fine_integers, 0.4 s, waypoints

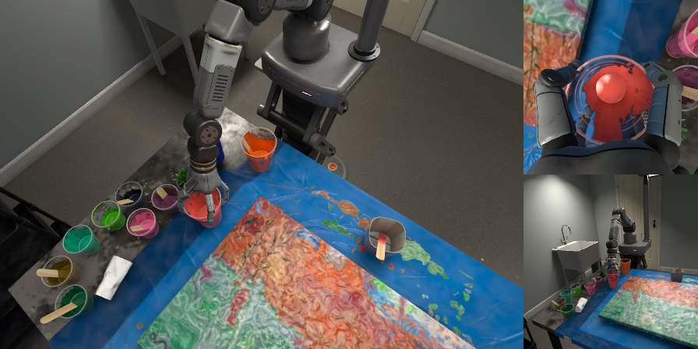R 548 64 950, 41 14 -90, -40 -86 -31, 89, tips 0 -54 123, 48 0 123, 0 49 123, -48 0 123. Camera 673 403 1687, -34 -33 -88, -62 78 -5
54845,6377,95025,-27684,6825,-5470,8906,0,-5357,12314,4815,0,12308,0,4889,12330,-4823,0,12320

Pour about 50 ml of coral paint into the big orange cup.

54876,6341,96942,-27679,6828,-5470,7423,0,-4899,12370,3907,100,12210,0,3869,12239,-3832,100,12209
